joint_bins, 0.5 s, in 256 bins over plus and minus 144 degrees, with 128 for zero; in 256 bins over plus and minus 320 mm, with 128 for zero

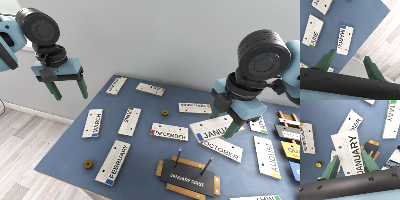R joints 125 47 -85 115 95 -96 -37, 464 -200 912, 1 0 -100, -96 -27 -1, 56. L joints 131 42 -94 88 97 -93 51, 572 255 925, -1 0 -100, -9 100 0, 75. Torso joints 340. Base. Head 0 44. Camera 218 0 1244, 72 0 -69, 0 -100 0

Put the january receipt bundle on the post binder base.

133 121 124 139 132 132 171 114 128 128 128 128 128 128 128 174 128 128 128 128 128 128
